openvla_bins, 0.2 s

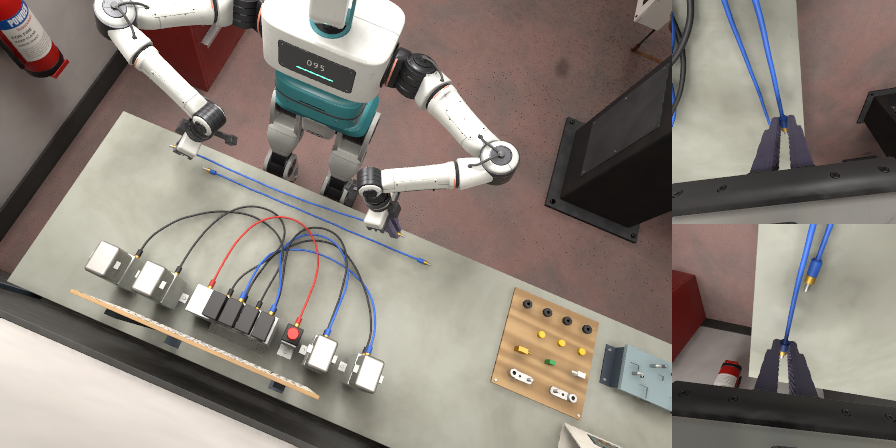R -454 -222 1268, -57 12 81, -29 90 -34, 12. L 172 21 1266, 35 47 81, 39 -86 33, 12. Base. Camera 1241, 12 -31 -94

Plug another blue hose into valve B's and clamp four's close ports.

131 123 92 132 121 106 1 123 120 91 125 136 152 0 128 128 128
